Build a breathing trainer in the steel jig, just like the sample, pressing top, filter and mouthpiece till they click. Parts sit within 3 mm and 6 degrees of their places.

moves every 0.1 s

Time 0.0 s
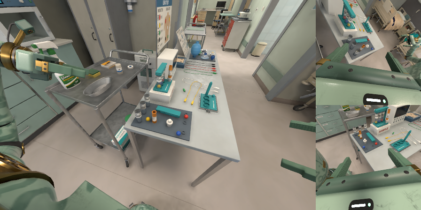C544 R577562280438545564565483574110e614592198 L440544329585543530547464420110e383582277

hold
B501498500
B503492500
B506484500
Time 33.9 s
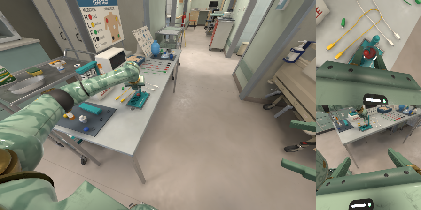C544 R576562280438545564565483574110e614592198 L464602394494580560599500511031e411564316

L499495499
L500493498
L500493498
L500493497
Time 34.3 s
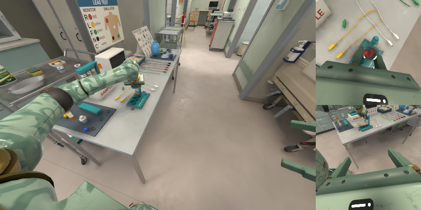C544 R576562280438545564565483574110e614592198 L464599393494580560599500511031e410563316

L500494495
L501495493
L501495493
L500496495
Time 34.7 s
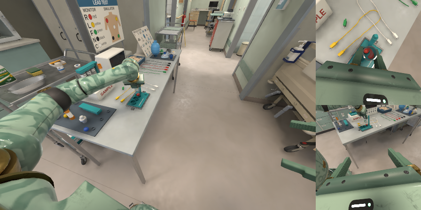C544 R576562280438545564565483574110e614592198 L465597391494580560599500510031e409562316

hold
hold
hold
L500501500
L499502502501500501500
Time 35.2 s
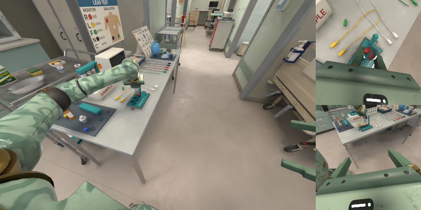C544 R576562280438545564565483574110e614592198 L465597391494580560599500511031e409562316

L499504504
L499504504502500500500
L499503504
L499503503502501500500
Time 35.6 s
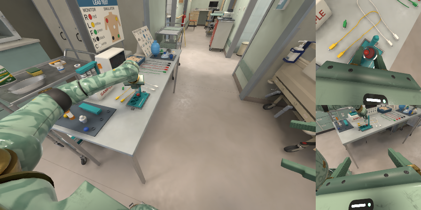C544 R576562280438545564565483574110e614592198 L464599393493578562599500511031e409563316

L499504502
L500505501
L500505501
L500505501
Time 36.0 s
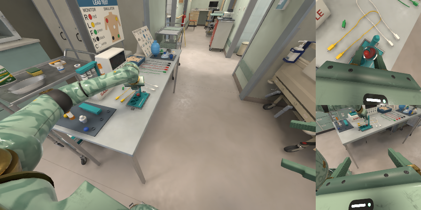C544 R576562280438545564565483574110e614592198 L464601394494578563600500510031e409564316

L500504500
L500503499
L500502498
L500501498
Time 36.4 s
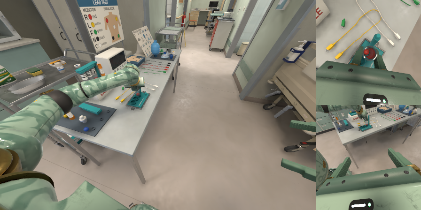C544 R576562280438545564565483574110e614592198 L464603393494578563600500510031e409565315

L500501497
hold
L499501499499499500500
L499502500
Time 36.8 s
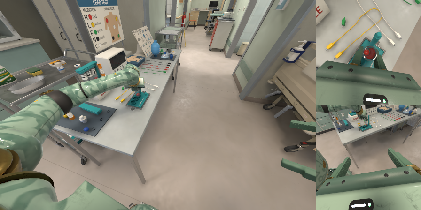C544 R576562280438545564565483574110e614592198 L464604393493578562599500511031e409565315

L500502501497500500500
L500502502494500500500
L500503503493500499500
L500504504493500499500
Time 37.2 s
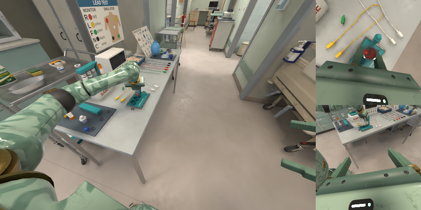C544 R576562280438545564565483574110e614592199 L464604394494583556599500511031e412564317

L499505504494500499500
L499507503494500499500
L500500500500500500500
hold
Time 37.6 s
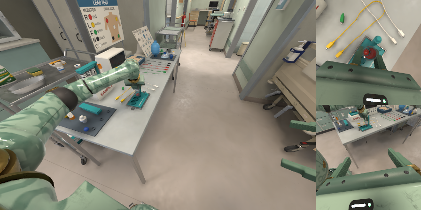C544 R576562280438545564565483574110e614592198 L464604394494585552599501510031e414563318

hold
hold
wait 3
L499500500501500500500
L500499499
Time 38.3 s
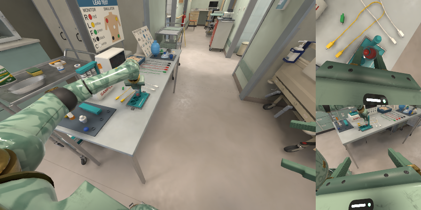C544 R576562280438545564565483574110e614592198 L464604394494585553599500510031e413564318

L500500500500500500500
L500502502497500500500
L499503503494500500500
L499504503495500499500
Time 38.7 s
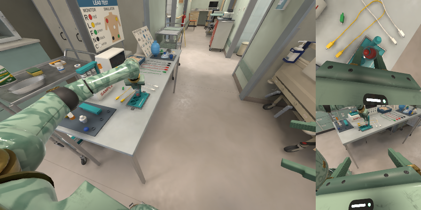C544 R576562280438545564565483574110e614592199 L464605395494587549599501510031e415563319

hold
hold
hold
L500503500
L500501498504500500500
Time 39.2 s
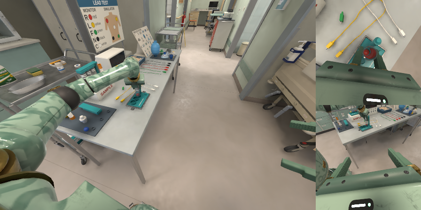C544 R576562280438545564565483574110e614592199 L464605395495588548599500511031e415563319

L500498496508500501500
L500497494510500501500
L500495494509500501500
L501495496506500500500
